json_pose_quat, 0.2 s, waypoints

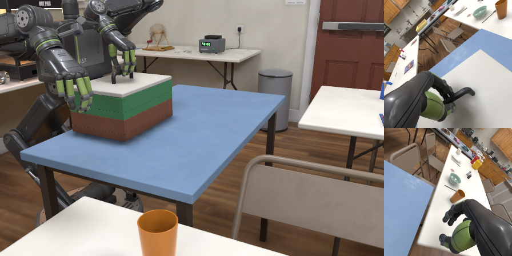R 516 -528 183, 2 1 -100, 98 -21 1, 25, tips 15 27 124, 24 66 125, 7 67 125, -10 41 66, -21 39 59. L 378 -161 192, 1 0 -100, -100 -1 -1, 8, tips 15 -35 124, 25 -57 126, 6 -58 125, -10 -43 56, -22 -42 51. Base. Camera 1119 -1137 417, -41 85 -34, 90 44 -1
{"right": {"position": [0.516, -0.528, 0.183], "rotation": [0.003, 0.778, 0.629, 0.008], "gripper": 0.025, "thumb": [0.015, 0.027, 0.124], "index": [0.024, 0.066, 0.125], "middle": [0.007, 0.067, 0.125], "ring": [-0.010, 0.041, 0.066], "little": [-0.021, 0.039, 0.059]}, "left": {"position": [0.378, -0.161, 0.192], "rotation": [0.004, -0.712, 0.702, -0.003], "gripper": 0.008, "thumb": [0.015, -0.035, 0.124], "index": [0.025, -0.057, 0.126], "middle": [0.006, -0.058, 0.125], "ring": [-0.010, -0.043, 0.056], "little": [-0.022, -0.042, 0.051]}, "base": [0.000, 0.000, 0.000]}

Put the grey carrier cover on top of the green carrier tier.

{"right": {"ring": [-0.010, 0.040, 0.066]}, "left": {"position": [0.379, -0.161, 0.193], "rotation": [0.003, -0.712, 0.702, -0.002], "gripper": 0.012, "thumb": [0.015, -0.032, 0.124], "index": [0.025, -0.060, 0.126], "middle": [0.006, -0.061, 0.125], "ring": [-0.010, -0.044, 0.056], "little": [-0.021, -0.041, 0.051]}}
